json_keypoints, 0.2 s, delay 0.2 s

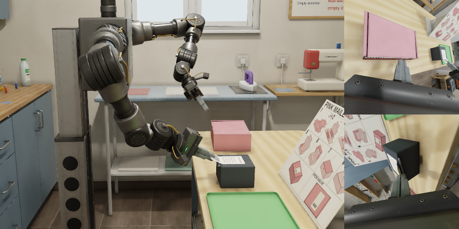R 407 -436 932, 84 31 -45, -48 1 -88, 1. L 450 43 987, 47 -54 -70, -31 -84 44, 0. Base. Camera 229 -1747 1385, 4 97 -23, 100 -4 -1
{"right": {"points": [306.8, -472.8, 985.3, 412.4, -435.7, 940.7, 402.5, -435.4, 922.4]}, "left": {"points": [393.3, 107.5, 1070.6, 446.5, 34.3, 991.2, 452.8, 51.1, 982.4]}, "base": [0.0, 0.0, 0.000]}

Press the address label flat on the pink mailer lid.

{"right": {"points": [308.1, -472.4, 995.6, 412.3, -435.1, 948.3, 402.4, -434.8, 930.9]}, "left": {"points": [393.8, 106.9, 1070.6, 446.9, 33.6, 991.2, 453.3, 50.7, 982.4]}}
